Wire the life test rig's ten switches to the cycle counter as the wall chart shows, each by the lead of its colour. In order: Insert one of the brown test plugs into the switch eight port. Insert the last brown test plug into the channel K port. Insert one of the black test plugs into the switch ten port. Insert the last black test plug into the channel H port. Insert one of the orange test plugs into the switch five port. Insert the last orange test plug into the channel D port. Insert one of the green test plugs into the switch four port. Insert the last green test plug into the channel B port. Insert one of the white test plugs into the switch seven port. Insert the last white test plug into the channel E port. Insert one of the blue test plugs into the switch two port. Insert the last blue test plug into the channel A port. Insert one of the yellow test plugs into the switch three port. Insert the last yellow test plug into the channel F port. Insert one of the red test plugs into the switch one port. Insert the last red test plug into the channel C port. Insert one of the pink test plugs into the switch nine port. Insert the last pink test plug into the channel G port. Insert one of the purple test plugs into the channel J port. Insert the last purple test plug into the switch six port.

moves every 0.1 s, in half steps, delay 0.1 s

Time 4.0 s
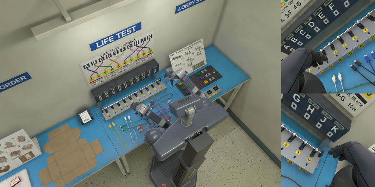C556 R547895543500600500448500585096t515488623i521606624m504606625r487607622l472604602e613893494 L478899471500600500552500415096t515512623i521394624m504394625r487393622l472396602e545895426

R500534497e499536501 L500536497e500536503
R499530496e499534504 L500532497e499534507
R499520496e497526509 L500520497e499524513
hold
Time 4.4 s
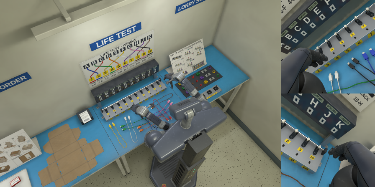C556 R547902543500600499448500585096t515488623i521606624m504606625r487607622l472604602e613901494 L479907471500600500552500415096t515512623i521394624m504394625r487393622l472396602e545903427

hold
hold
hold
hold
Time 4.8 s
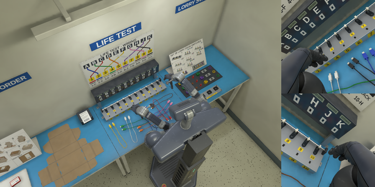C556 R547902543500600500448500585096t515488623i521606624m504606625r487607622l472604602e613903495 L479907471500600500552500415096t515512623i521394624m504394625r487393622l472396602e545904428

hold
Ri498500500m500487500r500495501
Ri496500500m500461491r500472499l501485506
Ri495500500m501443468r501440477l505454502
Rm502453453r502441452l507436478
Ri498500500m502476459r504465447l506452454
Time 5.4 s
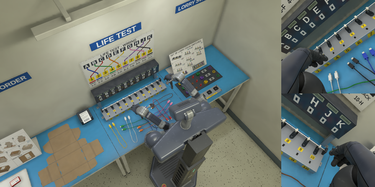C556 R547903543500600499448500585084t515488623i518606624m504568616r486575620l473586609e613903495 L478907471500600500552500415096t515512623i521394624m504394625r487393622l472396602e545904428

Rm501494478r503491467
Rr500500488l501499477
Rl500501493
Rr500500498l500501497
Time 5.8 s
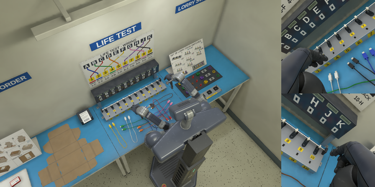C556 R547903543500600500448500585072t515488623i516605624m506544575r490540568l479538563e613903495 L478907471500600500552500415096t515512623i521394624m504394625r487393622l472396602e545904428

L497498497
Rr500500499 L490496499503498500500
L483496500506496500500e483506506
L476494502506494500500e475510509
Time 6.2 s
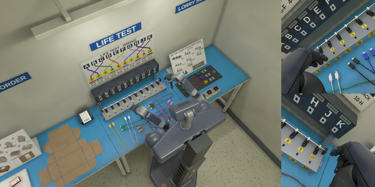C556 R547903543500600500448500585072t515488623i516605624m506544575r490540566l478539560e613903495 L478907471500600501553500415096t515512623i521394624m504394625r487393622l472396602e544904428

L469492503506492500500e470508513
L462492505508492500500e465508513
L455490503510492501500e459510513
L449488501510490501500e453512513
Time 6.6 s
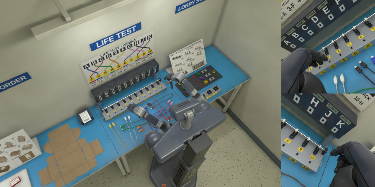C556 R547903543500600500448500585072t515488623i516605624m506544575r490540566l478539560e613903495 L471906473500600505557504418096t515512623i521394624m504394625r487393622l472396602e538906431

L445490496511488500500e448514510
L439490494511486500500e442516508
L433490491513486501500e439516505
L429492487514486500500e435516501
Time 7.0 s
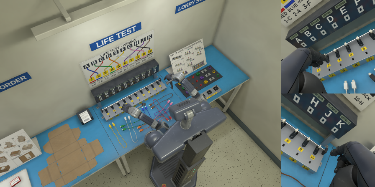C556 R547903543500600500448500585072t515488623i516605624m506544575r490540566l478539560e613903495 L459903474499599513564511424096t515512623i521394624m504394625r487393622l472396602e526909433

L429492481513486498500e432516495
L429494475511486497500e431518488
R500498497 L428496468511484497500e432518481
L427500463511484497500e435520475
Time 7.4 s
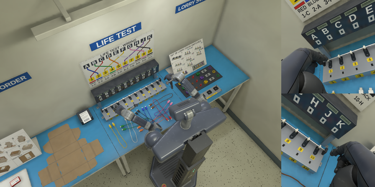C556 R547903543500600500448500585072t515488623i516605624m506544575r490540566l478539560e613903495 L443901471498598522572516433096t515512623i521394624m504394625r487393622l472396602e511912433

L430502460511486497500e436520471
L433506454511486494500e439518465
L437510447513484493500e444518457
L441512443511484491500e450518454
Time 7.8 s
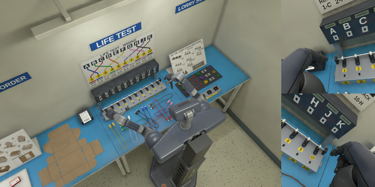C556 R547902543500600500448500585072t515488623i516605624m506544575r490540566l478539560e613903495 L427902462499596529580519443096t515512623i521394624m504394625r487393622l472396602e496916426

L447514440511484491500e456516451
L451514438513484490500e463514449
L458516437511486489500e468514449
L464518434511486489500e474514449
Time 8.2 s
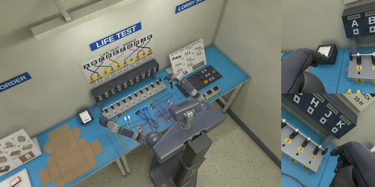C556 R547902543500600500448500585072t515488623i516605624m506544575r490540566l478539560e613903495 L414905450502593538588517455096t515512623i521394624m504394625r487393622l472396602e486920416

L470518437513486487500e481512451
L474518438513486487500e488512452
L481518439514486489500e491510455
L485518444514486489500e495510459
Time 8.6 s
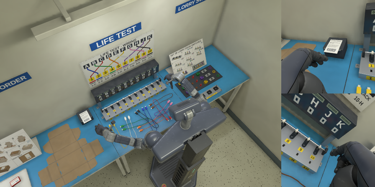C556 R547902543500600500448500585072t515488623i516605624m506544575r490540566l478539560e613903495 L407909436506588546593511466096t515512623i521394624m504394625r487393622l472396602e481923404

L488514446511488489500e498508462
L492512451511488489500e500506466
L495512456513490490500e503506472
L498512462510492493500e504506476
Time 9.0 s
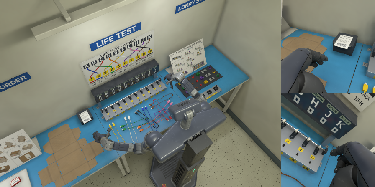C556 R547902543500600500448500585072t515488623i516605624m506544575r490540566l478539560e613903495 L404913425509583556597505477096t515512623i521394624m504394625r487393622l472396602e481925396

L498508467507492493500e504504479
L498506473507492493500e504502484
L500504477507494496500e504502490
L501504484e503502491
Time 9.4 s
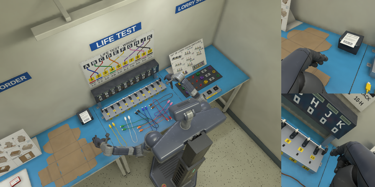C556 R547902543500600500448500585072t515488623i516605624m506544575r490540566l478539560e613903495 L403915418510578562599501483096t515512623i521394624m504394625r487393622l472396602e482925391

L501500493501498499500
L501498496
hold
hold
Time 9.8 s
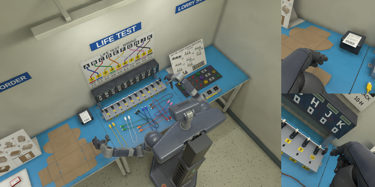C556 R547902543500600500448500585072t515488623i516605624m506544575r490540566l478539560e613903495 L403915416510577563599500485096t515512623i521394624m504394625r487393622l472396602e482926390

hold
hold
hold
L503498497
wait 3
R487510487497500503500t500508501i499492501
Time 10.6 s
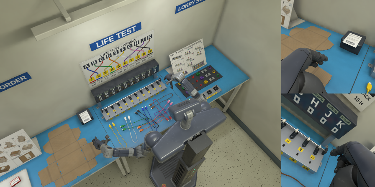C556 R547902543500600500448500585072t515488623i516605624m506544575r490540566l478539560e613903495 L403915416510577563599500485096t515512623i521394624m504394625r487393622l472396602e482926390

R471524478494498509500t500512501i499489501
R454538469489496517500t500513501i500488501
R442550460485496524500t500513500i500487500
R434558455479496530500t500513500i500487500
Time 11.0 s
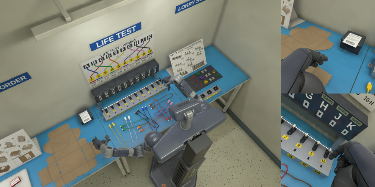C556 R539909537491599493446501584053t515500624i515593625m506544575r490540566l478539560e611907491 L403915416510577563599500485096t515512623i521394624m504394625r487393622l472396602e482926390

R433562454476496536500t500513500i500487500
R434564455475494537500t500513500i500487500
R437568458475494537500t500511500i500488500e491542435
R444576462478496534500t500509500i500488500e494538435
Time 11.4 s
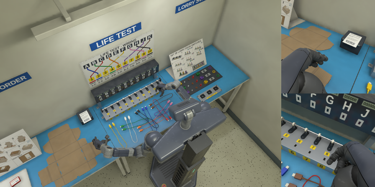C556 R522923527466590474442502582029t515516624i515576625m506544575r490540566l478539560e606918479 L403915416510577563599500485096t515512623i521394624m504394625r487393622l472396602e482926390

R456582468482496530500t500508500i500495500e492532436
R474578480486496523500t500508500i500495500e494522449
R490566493492498514500t500502499i500495499l501500499e498514465
R500550500t501513497i502483496m500500497r500500498l501500498
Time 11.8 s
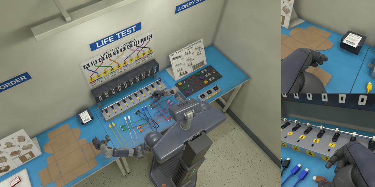C556 R513940521450578462440501580015t515526624i515568625m506544574r490540566l478539560e605925466 L403915416510577563599500485096t515512623i521394624m504394625r487393622l472396602e482926390

R503534500t500502499i500497499m500500499r499500500l500500499
R504516499t501513497i502490497m500500498r500500498l500500498
Rt499496502i498508503m500500502r500500501l500500501
Rt500502500i500498500m500500501r500501500l501500500
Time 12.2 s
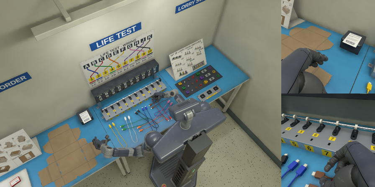C556 R513946521449577461440500580001t516534622i517558623m506544573r490540565l479539558e604927462 L403915416510577563599500485096t515512623i521394624m504394625r487393622l472396602e482926390

Rt499493502i498508502m500500502r500500502l500500501
Rr500500501
hold
hold
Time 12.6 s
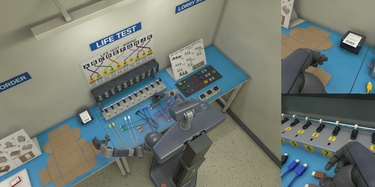C556 R513946521449577461440500580010t515529624i515564625m506544575r490540566l478539559e604927462 L403915416510577563599500485096t515512623i521394624m504394625r487393622l472396602e482926390

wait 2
R489508497
R474518495500498500500
R472526495
R479530496
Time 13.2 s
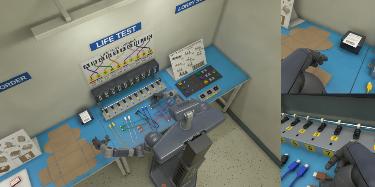C556 R510948520449577461439500579011t515528624i515565625m506544575r490540566l478539559e604926463 L403915416510577563599500485096t515512623i521394624m504394625r487393622l472396602e482926390

R489528497
R499524499
R503518497
R501512499
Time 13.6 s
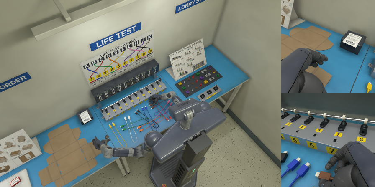C556 R507955520450577461439500579011t515528624i515565625m506544575r490540566l478539559e603926463 L403915416510577563599500485096t515512623i521394624m504394625r487393622l472396602e482926390

R501510499
R501506499
R501504499
R501504499500498500500
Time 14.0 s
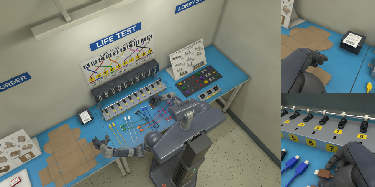C556 R507957520449577461439500579011t516528624i515565625m506544575r490540566l478539559e602926463 L403915416510577563599500485096t515512623i521394624m504394625r487393622l472396602e482926390

hold
R501504499500500500500
hold
R500500497t498500500
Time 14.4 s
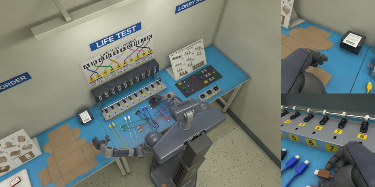C556 R507957520449577461439500579011t516528624i515565625m506544575r490540566l478539559e602926463 L403915416510577563599500485096t515512623i521394624m504394625r487393622l472396602e482926390

R500498497500502500500
R501496499
hold
hold
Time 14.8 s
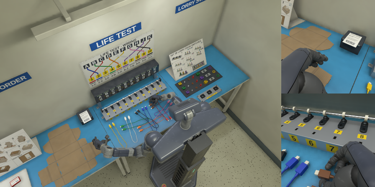C556 R507956520449577461439500579012t514528624i515565625m506544575r490540566l478539559e602926463 L403915416510577563599500485096t515512623i521394624m504394625r487393622l472396602e482926390

Rt500504500i500497500
Rt501505500i501496500
Rt501505500
Rt500504500i500496500
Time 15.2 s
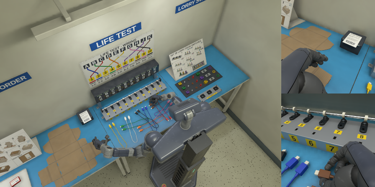C556 R507956520449577461439500579007t515531624i516563625m506544575r490540566l478539559e602926463 L403915416510577563599500485096t515512623i521394624m504394625r487393622l472396602e482926390

Rt500499500i499499500
Rt501506498i501494498m500500499r500500499
Rt501512496i502488496m500500497r500500497l501500497
R501500499t502517494i503485494
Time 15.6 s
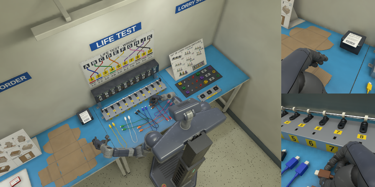C556 R507956520449577461439500579005t515532624i516561625m506544574r490540566l478539559e602926463 L403915416510577563599500485096t515512623i521394624m504394625r487393622l472396602e482926390

Rm500500497r500500497
Rt502516495i502485495m500500497r500500497l501500498
Rm500500497l501500498
Rm500500497r500500497l500500498
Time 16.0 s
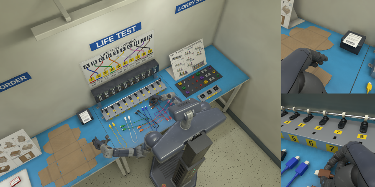C556 R507957520449577461439500579003t515534624i516560625m506544570r490540562l479539556e602926463 L403915416510577563599500485096t515512623i521394624m504394625r487393622l472396602e482926390

Rm500500497r500500497l500500498
hold
R501496499m500500497r500501497l500501498
R501486499
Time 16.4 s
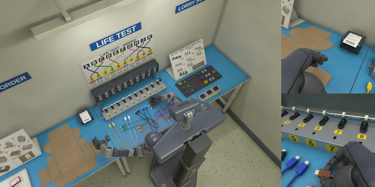C556 R507956520449577461439500579003t515534624i516560625m506544567r490540559l479539554e602926463 L403915416510577563599500485096t515512623i521394624m504394625r487393622l472396602e482926390

R501470499501500499500m500500497l500501498
R503452497510506493500
R501438496520512486500m500501498r499501499l500501499
R501436493529518478500
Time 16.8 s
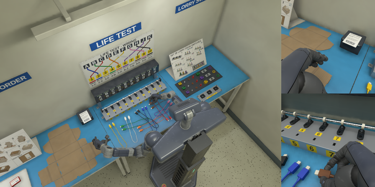C556 R507949520451581467442498581003t515534624i516560625m507544564r490541557l478541551e602926463 L403915416510577563599500485096t515512623i521394624m504394625r487393622l472396602e482926390

R501438493539522474500
R503442494545520471500r500502499
R501446499545518468500e483490528
R501452507545514466500e478482548
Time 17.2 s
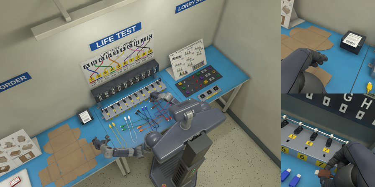C556 R508936520467594500453484587004t515534624i516560625m507545563r490542556l478541551e600927462 L403915416510577563599500485096t515512623i521394624m504394625r487393622l472396602e482926390

R500458517543510461500
R499468527538506456500
R499480535532502453500
R498490542526502450500
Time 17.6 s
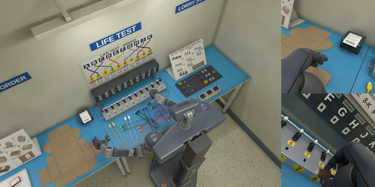C556 R508928526498595531451472583004t515534624i516560625m507545563r490543556l478541551e594922474 L403915416510577563599500485096t515512623i521394624m504394625r487393622l472396602e482926390

R496498544519504446500
R489502545515504445500
R483508545511506443500
R478520543508510446500
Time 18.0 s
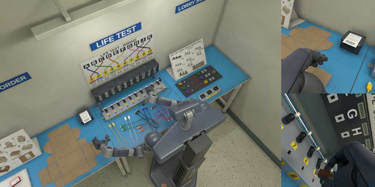C556 R508927537537582543444483581004t515534624i516560625m507545563r490543556l478541551e581911486 L403915416510577563599500485096t515512623i521394624m504394625r487393622l472396602e482926390

R476530538505512452500
R483538526502510463500
R494544511503506477500
R503540503501502490500
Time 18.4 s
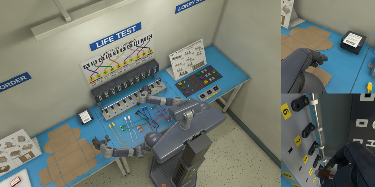C556 R504934544566563541448499585004t515534624i516560625m507545563r490543556l478541551e563900489 L403915416510577563599500485096t515512623i521394624m504394625r487393622l472396602e482926390

R506528500
R503516500
R501506499
hold
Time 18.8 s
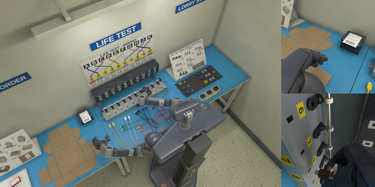C556 R504939544568561541448500586004t515534624i516560625m507545563r490543556l478541551e561900486 L403915416510577563599500485096t515512623i521394624m504394625r487393622l472396602e482926390

hold
hold
R506504500500500506500t501515495i503484494
R507508499499498510500
R506510500
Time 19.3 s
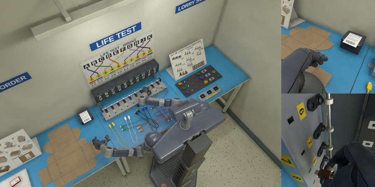C556 R504940544566563541448499585004t515534624i516560625m507545563r490543556l478541551e563902487 L403915416510577563599500485096t515512623i521394624m504394625r487393622l472396602e482926390

R503508500500500503500
hold
hold
L503498500
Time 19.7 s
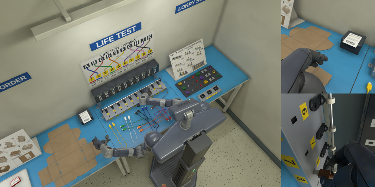C556 R505942544564565541448498585004t515534624i516560625m507545563r490543556l478541551e563902486 L403915416510577563599500485096t515512623i521394624m504394625r487393622l472396602e482926390

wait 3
R503502500503502503500
R503506500504504504500
R504508499504502504500
R504510499e503498503
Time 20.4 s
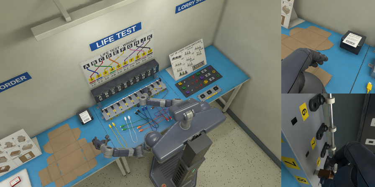C556 R505943544564565541449496586004t515534624i516560625m507545563r490543556l478541551e563902486 L403915416510577563599500485096t515512623i521394624m504394625r487393622l472396602e482926390

R504506499501500501500
hold
hold
hold
